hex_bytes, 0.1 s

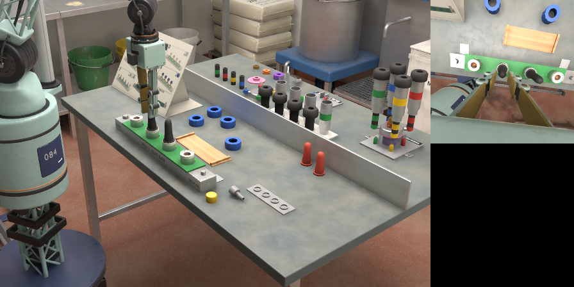R -227 779 1710, 0 100 0, 60 0 -80, 36. Base. Camera 939, 0 47 88, 100 0 0

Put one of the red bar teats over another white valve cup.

8538717397FF80180EC53800800800
